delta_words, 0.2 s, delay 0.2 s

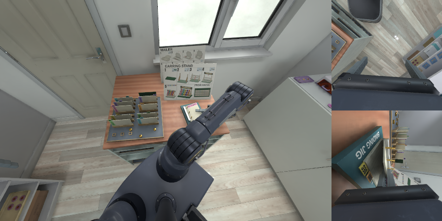R 242 707 474, -95 25 20, -27 -96 -6, 3. L -608 454 18, 0 100 0, -69 0 -72, 110. Base. Head -46 56. Camera 755, 0 83 56, 100 0 0

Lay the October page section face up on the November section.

R down 1 open 13 L right 0 tipaway 0 B500500500 E500500
